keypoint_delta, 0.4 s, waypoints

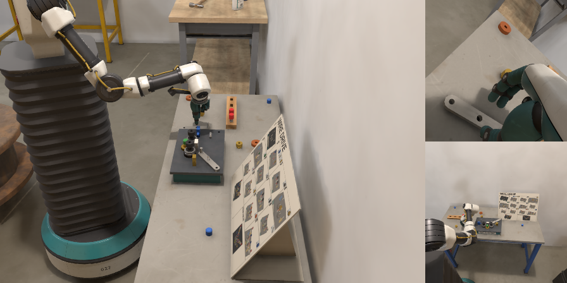R -69 841 1385, 0 100 0, -4 0 100, 33, tips 15 23 124, 24 71 125, 6 71 125, -10 40 66, -21 39 60. Base. Camera 1696, 0 57 82, 100 0 0

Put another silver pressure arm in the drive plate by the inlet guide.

R501540500501500504503500496t500500500r500500499l500500500 B499500500
